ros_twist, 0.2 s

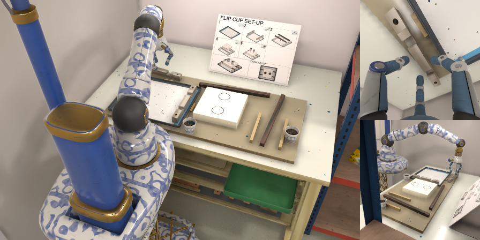R 655 183 81, 0 0 -100, -39 92 0, 52, tips 0 -34 146, 30 17 147, -30 17 147. Base. Camera -614 -458 995, 68 29 -67, 36 -93 -4

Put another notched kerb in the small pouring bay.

twist: {linear: {x: 0.003, y: 0.000, z: -0.011}, angular: {x: 0.01, y: -0.02, z: 0.00}}
gripper: {position: 0.052}
thumb: {thumb_x: 0.000, thumb_y: 0.000, thumb_z: 0.000}
index: {index_x: 0.000, index_y: 0.000, index_z: 0.000}
middle: {middle_x: 0.000, middle_y: 0.000, middle_z: 0.000}
cmd_vel: {linear: {x: 0.000, y: 0.000}, angular: {z: 0.00}}
